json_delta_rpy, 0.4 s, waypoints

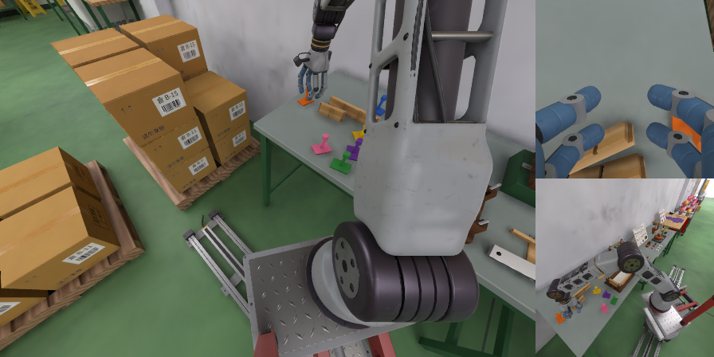R 918 -128 121, -1 2 -100, 97 24 0, 38, tips 18 -27 147, 18 27 147, -18 27 147, -18 -27 147. Base. Camera 292 175 519, 54 -12 -83, -21 -98 0

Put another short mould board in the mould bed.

{"arm": {"position": {"x": -10.7, "y": -74.2, "z": -14.5}, "rotation": {"roll": -0.8, "pitch": -0.3, "yaw": -40.9}, "thumb": {"thumb_x": 0.0, "thumb_y": -0.2, "thumb_z": 0.0}, "index": {"index_x": 0.0, "index_y": 0.3, "index_z": -0.1}, "middle": {"middle_x": 0.0, "middle_y": 0.2, "middle_z": -0.1}, "ring": {"ring_x": 0.0, "ring_y": -0.3, "ring_z": -0.1}}, "base": {"forward": 0.5, "left": 0.2, "turn_left": 0.0}}
